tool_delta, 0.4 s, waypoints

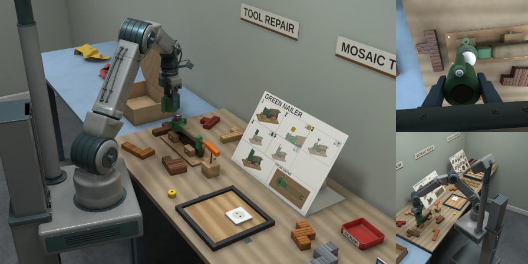R -110 796 1732, 0 100 0, 51 0 -86, 52. Base. Camera 980, 0 48 88, 100 0 0

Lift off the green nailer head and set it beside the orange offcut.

R434461540500500500490 B500500500
